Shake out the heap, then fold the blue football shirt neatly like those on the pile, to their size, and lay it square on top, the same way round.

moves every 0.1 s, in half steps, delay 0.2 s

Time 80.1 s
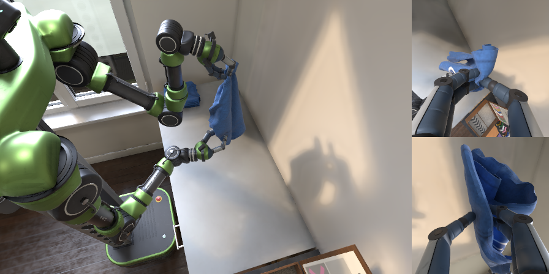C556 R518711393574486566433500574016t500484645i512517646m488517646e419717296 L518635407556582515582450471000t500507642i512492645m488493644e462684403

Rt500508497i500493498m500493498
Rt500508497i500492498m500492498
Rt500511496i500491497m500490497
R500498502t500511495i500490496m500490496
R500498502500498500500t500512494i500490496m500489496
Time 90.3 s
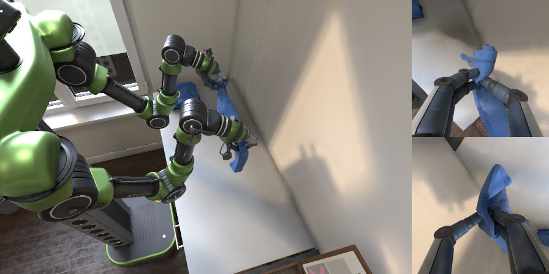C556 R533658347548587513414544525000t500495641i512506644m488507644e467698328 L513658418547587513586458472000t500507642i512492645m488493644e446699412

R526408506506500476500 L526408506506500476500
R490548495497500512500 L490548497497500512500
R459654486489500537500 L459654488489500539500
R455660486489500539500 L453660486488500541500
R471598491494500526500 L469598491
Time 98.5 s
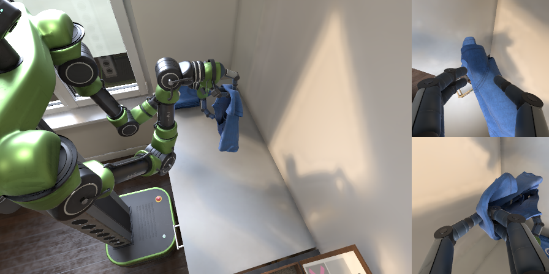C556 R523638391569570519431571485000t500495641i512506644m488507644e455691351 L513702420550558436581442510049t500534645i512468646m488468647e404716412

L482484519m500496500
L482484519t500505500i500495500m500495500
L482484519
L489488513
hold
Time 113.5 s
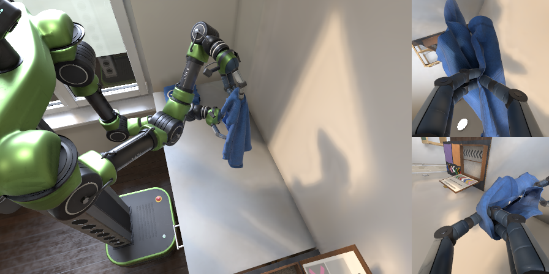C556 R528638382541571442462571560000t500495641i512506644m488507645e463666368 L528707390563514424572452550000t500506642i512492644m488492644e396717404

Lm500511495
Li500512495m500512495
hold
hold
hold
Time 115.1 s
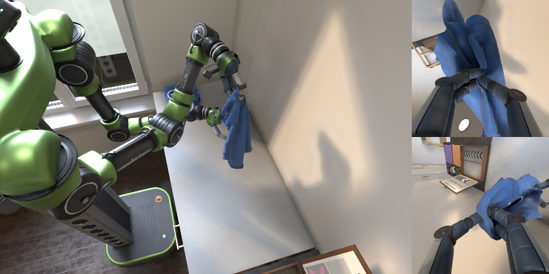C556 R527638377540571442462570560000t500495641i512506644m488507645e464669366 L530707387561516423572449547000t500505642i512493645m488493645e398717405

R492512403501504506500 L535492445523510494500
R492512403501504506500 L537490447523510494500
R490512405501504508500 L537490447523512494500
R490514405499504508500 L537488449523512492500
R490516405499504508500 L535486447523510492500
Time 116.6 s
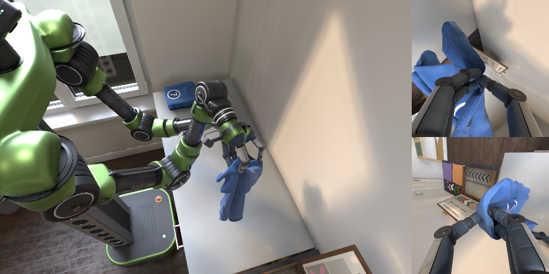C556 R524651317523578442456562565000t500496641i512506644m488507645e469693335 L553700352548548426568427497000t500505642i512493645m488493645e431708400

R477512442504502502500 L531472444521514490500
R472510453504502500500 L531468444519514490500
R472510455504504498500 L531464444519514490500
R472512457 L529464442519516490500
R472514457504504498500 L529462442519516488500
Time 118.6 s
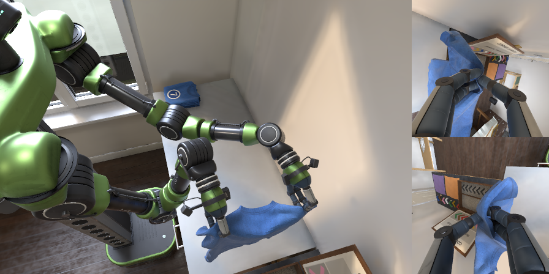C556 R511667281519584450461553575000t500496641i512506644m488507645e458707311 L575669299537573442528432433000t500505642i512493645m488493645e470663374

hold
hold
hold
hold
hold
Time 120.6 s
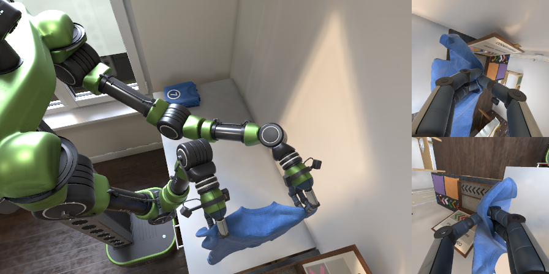C556 R510668281519584450461553575000t500496641i512506644m488507645e458708310 L575668299537573443528432432000t500505642i512493645m488493645e471661373

hold
hold
hold
hold
hold
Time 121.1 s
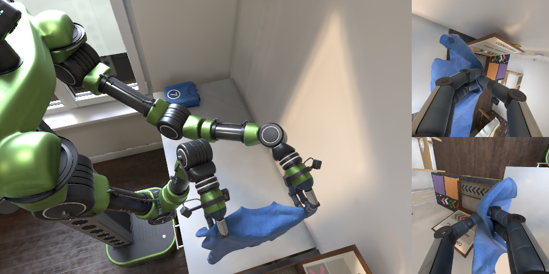C556 R510668281519584450461553575000t500496641i512506644m488507645e458708310 L575668299537573443528432432000t500505642i512493645m488493645e471661372

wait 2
R496500504 L496500504
R493514513502498500500 L493512513502504498500
R492528523504494498500 L490528523504506498500
R489540529506492499500 L487538531506506499500
R489544533506490499500 L487542533506506499500
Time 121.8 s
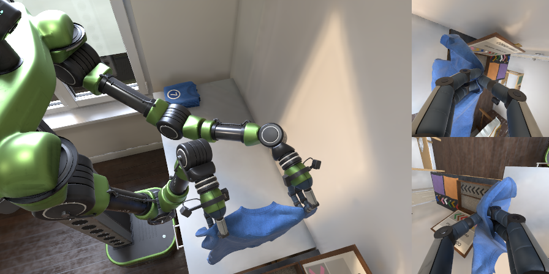C556 R510670282520585451460553575000t500496641i512506644m488507645e455709310 L575670300536574443526433430000t500505642i512493645m488493645e471662373

R487544533506490499500 L487544533508508499500
R487544533506490499500 L489542533508508499500
R487544531506490499500 L489544533508508499500
R487546533506490499500 L489544535506508501500
R486550541508490497500 L486548543508508501500
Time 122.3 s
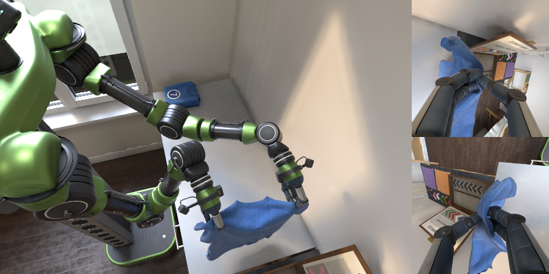C556 R508679289524587456456550575000t500496641i512506644m488507645e446712309 L573679306534576445522436426000t500505642i512493645m488493645e470666376

R484554551508490495500 L484552551508508503500
R481556557511490493500 L481554557510508503500
R479558558511490493500 L481558559510508503500
R479558558511490493500 L483558561510506503500
R481558559511488493500 L483558559510506503500
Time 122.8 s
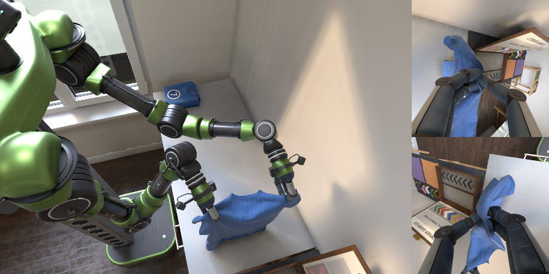C556 R506691298530588463452547574000t500496641i512506644m488507645e434716305 L571691316530580448518441421000t500505642i512493645m488493645e468671381

R481558559511488493500 L483556559510508503500
R481558557511488493500 L483558559510508505500
R481560557511490491500 L483558559510508505500
R481560559511490491500 L483558559510506503500
R479558558511492493500 L481558559508506501500
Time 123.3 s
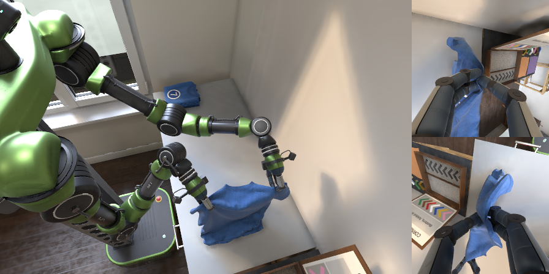C556 R502705312539588473448544573000t500496641i512506644m488507645e419717297 L567705330525584453515448416000t500505642i512493645m488493645e466677388

R479558560510492495500 L481558561506506501500
R479558560508494495500 L480556563506506499500
R481560561509494493500 L480558563506506499500
R481558561507494493500 L482558563
R481558561507494493500 L481560561504504498500
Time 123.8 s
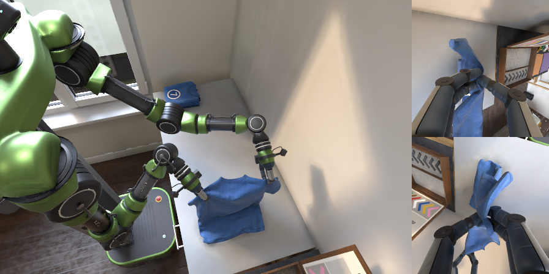C556 R498718325545588481447543573000t500496641i512506644m488507645e414717291 L564718343523587456511453413000t500505642i512493645m488493645e463683394

R481558561508496495500 L481558561504504498500
R481560561508496495500 L481558561506506499500
R481560561508494495500 L483558561506506499500
R481558561506494495500 L483558561
R481556559505494494500 L481556559504504498500
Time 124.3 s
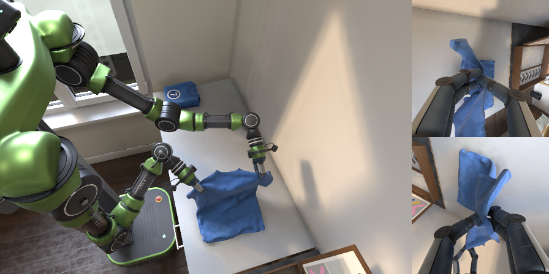C556 R495731339550586487447542574000t500496641i512506644m488507645e414717289 L560731356523588458507456411000t500505642i512493645m488493645e460687400

R481552557500496496500 L481552557502502496500
R481550557498496498500 L483550557503500494500
R483550557496496498500 L483550557503500494500
R483550557496496498500 L483550557
R483550555496496498500 L481550555502500496500
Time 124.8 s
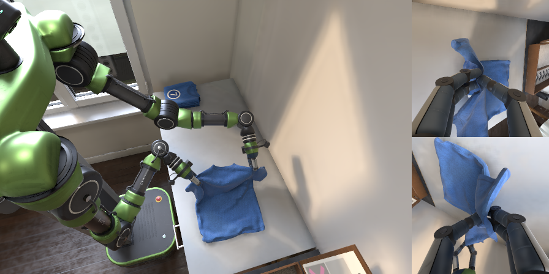C556 R491742350553584489446543572000t500496641i512506644m488507645e416717291 L557742368524588460505457410000t500505642i512493645m488493645e457690404

R483550555496496498500 L481550555503500494500
R481550555496496500500 L481550555503500494500
R481550555496496500500 L483548555503500494500
R483548553496496498500 L484546551
R489534535 L489532535
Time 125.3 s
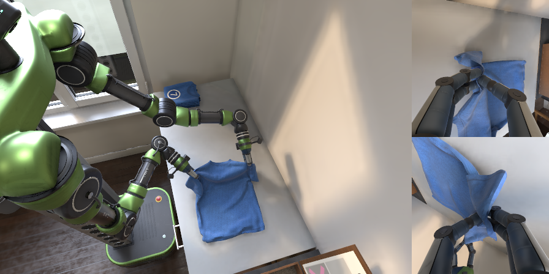C556 R488755363555583488444547569000t500496641i512506644m488507645e420717301 L553755381528588461503458409000t500505642i512493645m488493645e454693410

L492516517
hold
hold
hold
R498498500 L498498498500500498500
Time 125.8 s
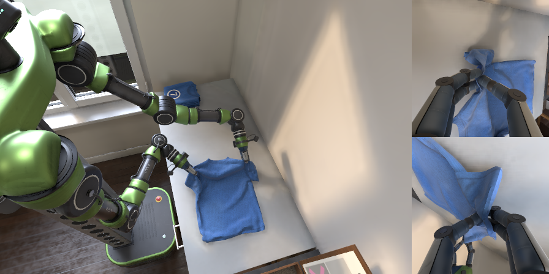C556 R487759368556582487444548568000t500496641i512506644m488507645e421717304 L552759386528588461503459409000t500505642i512493645m488493645e454692412

hold
hold
R500500498
hold
hold
hold
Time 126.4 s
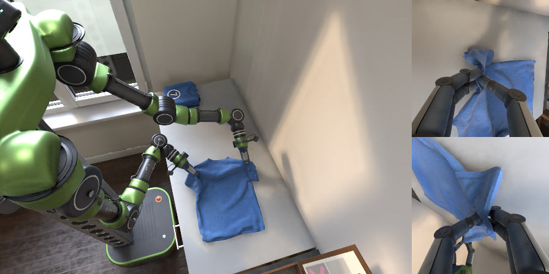C556 R487759368555582487444548568000t500496641i512506644m488507645e421717304 L552759386529587461503459409000t500505642i512493645m488493645e453693412

hold
R498498500
R498500502 L496500502
R493510511500498500500 L493508511500498498500
R488518519500496498500 L488518521500496498500
R486524525500494496500 L486524527500496496500
R486526527500494496500 L484524527500496496500
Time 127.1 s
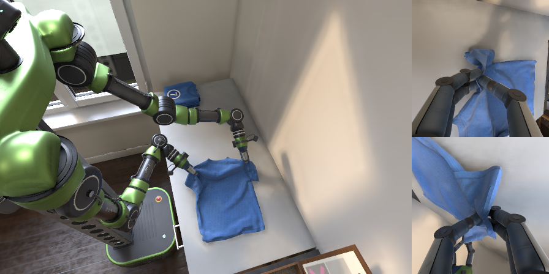C556 R486760369556582488444548567000t500496641i512506644m488507645e421717305 L552760387530587461503459409000t500505642i512493645m488493645e453693412

R486526527500494496500 L486524527502496496500
R485526529500494498500 L486524527502496496500
R486526527500494498500 L486526527502496496500
R486526527500494498500 L484526527500494496500
R486526527500494496500 L485526529500494496500
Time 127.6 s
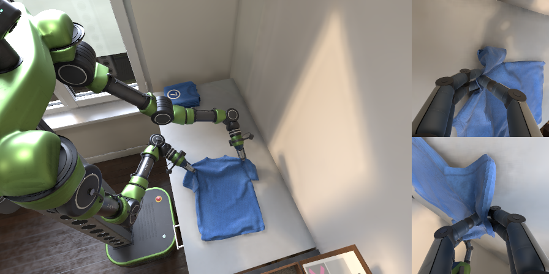C556 R483766376558581490442550564000t500496641i512506644m488507645e422716309 L549767394533587463505459409000t500505642i512493645m488493645e449696415

R485526529 L485524529500496496500
R488528527500496498500 L486524527500496496500
R488524523500494498500 L486522525502496496500
R491516515
L494506505
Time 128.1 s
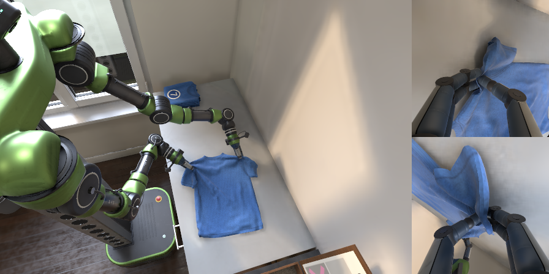C556 R481772382561579492441551562000t500496641i512506644m488507645e422715315 L546772400537586465507459409000t500505642i512493645m488493645e447697417

R498500500502500500500
hold
hold
hold
hold
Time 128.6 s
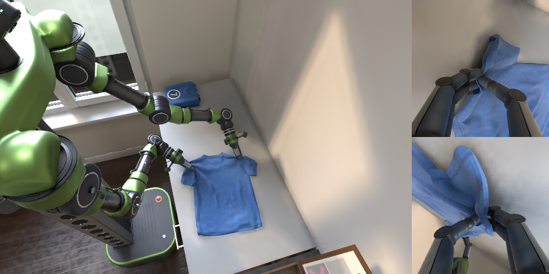C556 R480773383561579493440551562000t500496641i512506644m488507645e422715315 L546773401538586465508460409000t500505642i512493645m488493645e446698417

hold
L500498496
R498500496
hold
hold
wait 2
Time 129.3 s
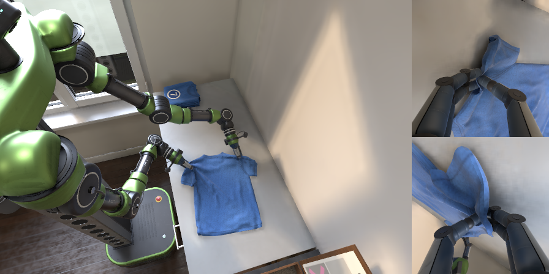C556 R480773383561579493440551562000t500495642i512507645m488508645e422715315 L546773401538586465508460409000t500505642i512493645m488493645e446698417

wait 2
Rt500511495i500491496m500490496
Rt500507497i500494498m500493497 Lt500490495i500509496m500509496
Rt500506498i500495498m500494498 Lt500501501i500500499m500501500
Rt500503499i500497499m500496498 Lt500509503i500494502m500494502
Rt500496502i500502501m500501500 Lt500510504i500493502m500493502
Rt500491504i500506502m500505502 Lt500510503i500493502m500493502
Rt500490504i500507502m500506502 Lt500504501i500497501m500497501
Rt500492502 Lt500501500m500499500
Rt500497500
Rt500499500i500501500m500501500
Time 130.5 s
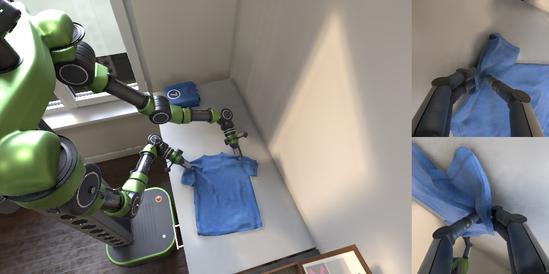C556 R480773383561579493440551562008t500487646i512512647m488512647e422715315 L546773401538586465508460409012t500516646i512486647m488486647e446698417

Rt500497500i500503500m500503500 Lt500502500i500497500m500497500
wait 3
Rt500497500i500503500m500503500 Lt500503500i500498500m500497500
Rm500503500 Li500497500m500497500
Lt500503500
hold
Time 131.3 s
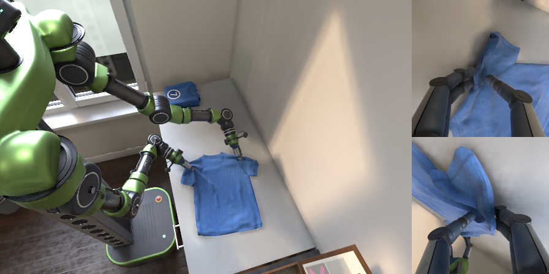C556 R480773383561579493440551562020t500481646i512518647m488517647e422715315 L546773401538586465508460409019t500519646i512482647m488482647e446698417

Rt500497500i500503500m500503500 Lt500503500i500497500m500497500
Rt500497500i500503500m500504500 Lt500503500i500497500m500497500
Ri500503500
hold
Rt500498500i500504500m500502500 Lt500502500i500497500m500497500
Rt500497500i500505500m500503500 Lt500503500i500497500m500496500
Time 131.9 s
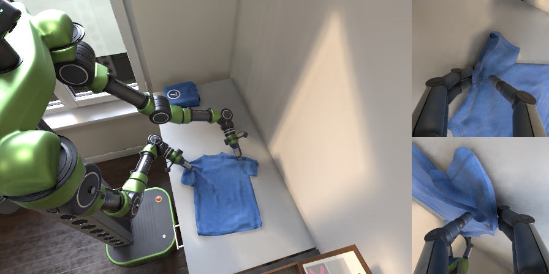C556 R480773383561579493440551562028t500477646i512521647m488523647e422715315 L546773401538586465508460409028t500523646i512478647m488478647e446698417

Ri500506500 Lm500497500
Ri500506500
R498498500t500498500i500507501m500502500 L498496500t500502500i500498500m500499500
R496490504506500501500i500507501 L495486510
R493478509514500503500t500498500i500507501 L492476521i500498500m500498500
R491470513522500504500i500506501 L489468531
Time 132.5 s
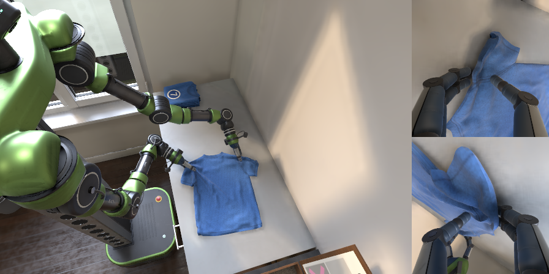C556 R480773383561579494440550562036t500473646i512526646m488526647e422715315 L546773401538586466508460409036t500527646i512474647m488475647e446698417

R489466513524500504500t500499500i500501500m500501500 L487466535t500502500i500498500m500498500
R489464513526500504500t500499500i500498500 L487466535
R489464511524500506500 L487466535500498500500
R490464497517496510500 L481468538501490506500
R490464481511492511500 L472470542503480512500
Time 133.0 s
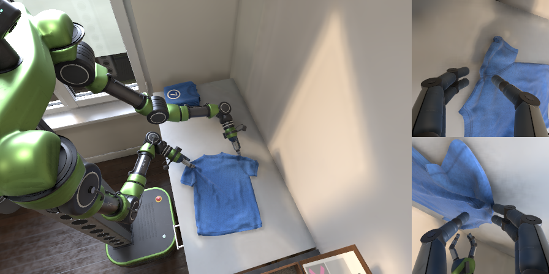C556 R478766386558581508439537570040t500471646i512529647m488527647e421716310 L544766409538586466508460409040t500529646i512472647m488472647e442700419

R489462467507488513500 L466472543503474516500
R487462461505488514500 L462472543505470516500
R487462461505486514500 L462472543505468516500
R490464459503486514500 L462472545505468516500
R499470444499488514500 L464472547504468518500
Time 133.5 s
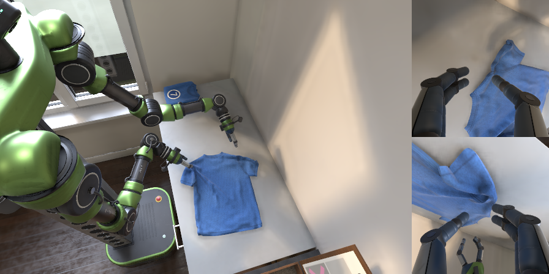C556 R476758381548586517430526567040t500471646i512529647m488527647e419717298 L537760418534590474529464411040t500529646i512472647m488472647e432706419

R513476425495492514500 L464474545504468518500
R520482411493494513500 L464472545504468518500
R524484406493492513500 L462474545504468518500
R524484404491492513500 L462472545505468516500
R524484404491492513500 L462474545504470518500
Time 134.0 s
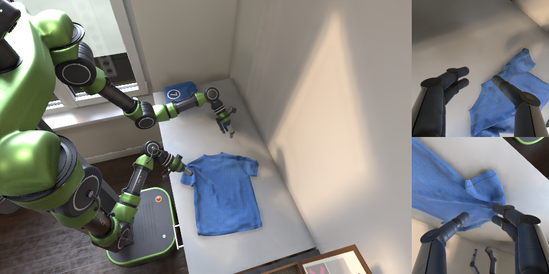C556 R478753365537591518423520561040t500471646i512529647m488527647e415717285 L529755429526595485554472420040t500529646i512472647m488472647e425709418

R524484406491494511500 L464474545504470518500
R526484406491494511500 L464474547506470519500
R526482406491494511500 L464474545506468519500
R526482406491494513500 L464472547506468519500
R524484406491492513500 L464472547504468518500
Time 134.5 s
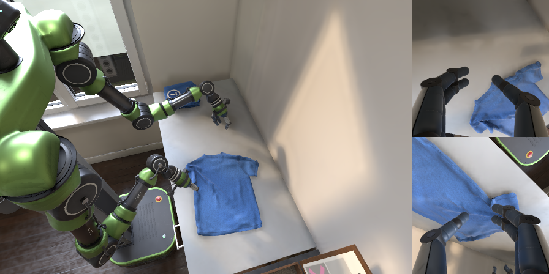C556 R483751347527595514418515555040t500471646i512529647m488527647e408715278 L522750438517598492572482433040t500529646i512472647m488472647e422710418

R524484406491492513500 L464474547504468518500
R524484406491492513500 L464474545504468518500
R526484408491494511500 L466474545505470516500
R526484406491494511500 L475480532505478512500
R524484406491494513500 L486490517
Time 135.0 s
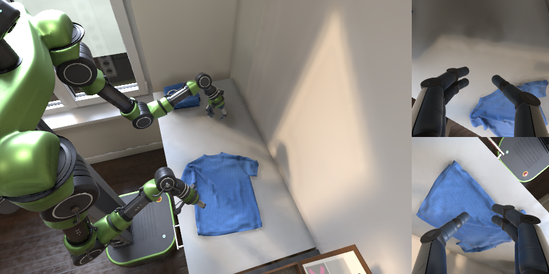C556 R489747326516598509414509550040t500471646i512529647m488527647e397713279 L514744449504600498588495452040t500529646i512472647m488472647e422710419

R524484406491492513500
R526484406491492513500
R526484406491492513500
R524484408491494513500 L498498498
R516488433
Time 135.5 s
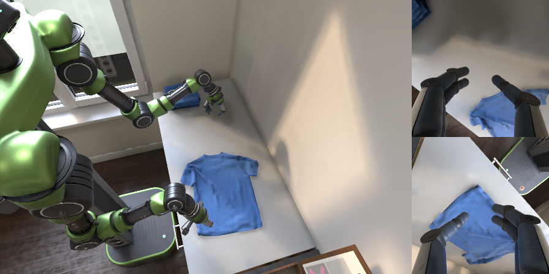C556 R495744304504600503410502544040t500471646i512529647m488527647e396714291 L512743452500600500591500458040t500529646i512472647m488472647e422710420

R507494464496498504500
hold
hold
R498498500498500500500
hold
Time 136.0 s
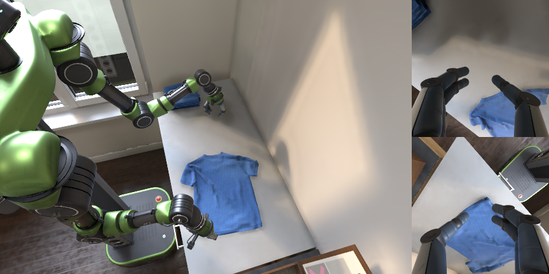C556 R497742295500600500409500542040t500471646i512529647m488527647e400715295 L512743452500600500591500458040t500529646i512472647m488472647e422710420

hold
hold
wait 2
R498500502 B500499500
R498500504 B500498500
R495500506 B500497500
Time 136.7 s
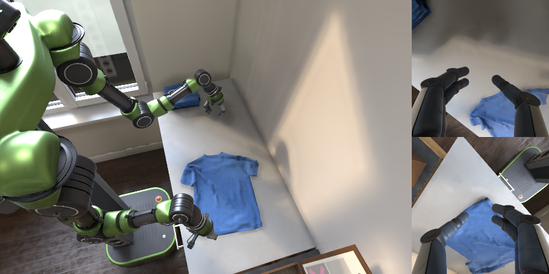C556 R497742295500600500409500542040t500471646i512529647m488527647e400715295 L512743452500600500591500458040t500529646i512472647m488472647e422710420

R495500508 B500496500
R495498510 B500495500
R495498512 B500494500
R495500516 B500493500
R494500518 B500492500
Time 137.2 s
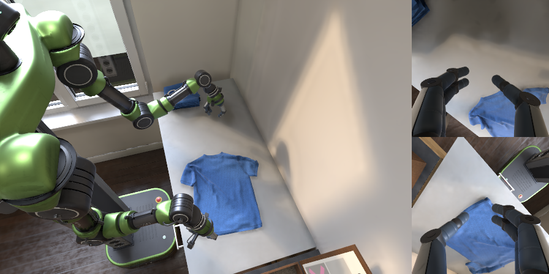C556 R497742295500600500409500542040t500471646i512529647m488527647e400715292 L512743450500600500591500458040t500529646i512472647m488472647e423710418

R492500517 B500492500
R492500519 B500491500
R492498523 B500490500
R492498525 B500489500
R492500525 B500489500
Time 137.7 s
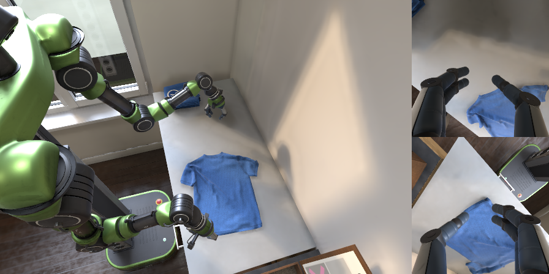C556 R497742295500600500409501542040t500471646i512529647m488527647e401715285 L513743446500600500591500458040t500529646i512472647m488472647e424710413

R490500527 B500488500
R489500529 B500487500
R489500531 B500486500
R489500531 B500486500
R489500533 B500486500
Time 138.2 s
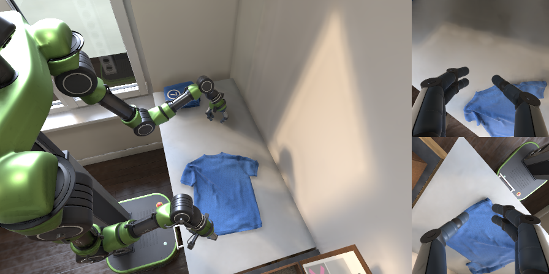C556 R497742295500600500409501542040t500471646i512529647m488527647e404715277 L515743439500600500591500458040t500529646i512472647m488472647e426710406

R489498535 B500485500
R489498537 B500485500
R489498537 B500485500
R489500537 B500484500
R487500539 B500483500
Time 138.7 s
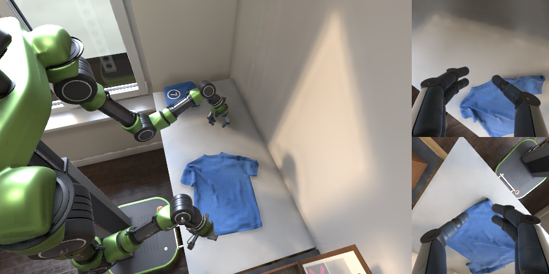C556 R497742295500600500409501542040t500471646i512529647m488527647e408715267 L517743431500600500591500458040t500529646i512472647m488472647e428710399

R489500539 B500483500
R487498539 B500483500
R486498541 B500483500
R486500541 B500483500
R488500541 B500483500
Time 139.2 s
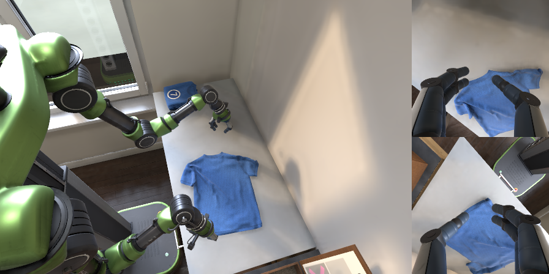C556 R497742295501600500409501542040t500471646i512529647m488527647e414716257 L520743422500600500591500458040t500529646i512472647m488472647e430710390

R488498541 B500483500
R486498541 B500483500
R486500541 B500483500
R486500541 B500483500
R489498539 B500483500
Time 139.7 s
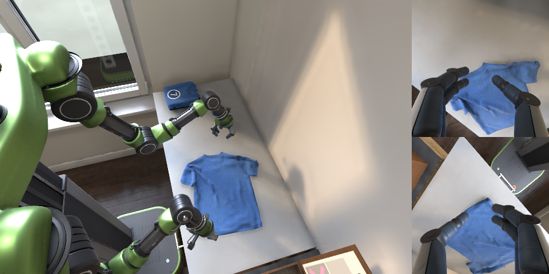C556 R497742295500600499409501542040t500471646i512529647m488527647e420716249 L522743413500600500591500458040t500529646i512472647m488472647e433710381

R487498539 B500484500
R487500539 B500484500
R487500539 B500484500
R489498537 B500484500
R489498535 B500485500
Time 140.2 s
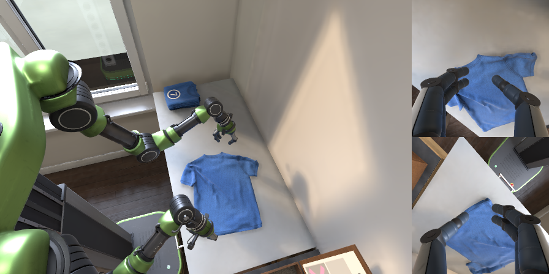C556 R497742295501600500409501542040t500471646i512529647m488527647e427717242 L524743405500600500591500458040t500529646i512472647m488472647e435710372

R489498535 B500486500
R489500533 B500486500
R489500533 B500487500
R489500529 B500487500
R489498529 B500488500
